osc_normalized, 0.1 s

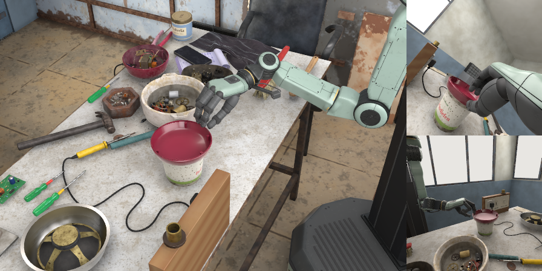R 599 -130 157, 64 24 -73, 68 25 68, 24, tips 19 35 148, 31 77 150, 9 78 150, -13 48 80. Camera 922 969 1104, -20 -73 -66, -96 29 -2

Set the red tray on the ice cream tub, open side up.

[-0.048, -0.020, 0.097, 0.017, -0.050, 0.000, 0.59, 0.000, 0.000, 0.000, 0.000, 0.000, 0.000, 0.000, 0.000, 0.000, 0.000, 0.000, 0.000]
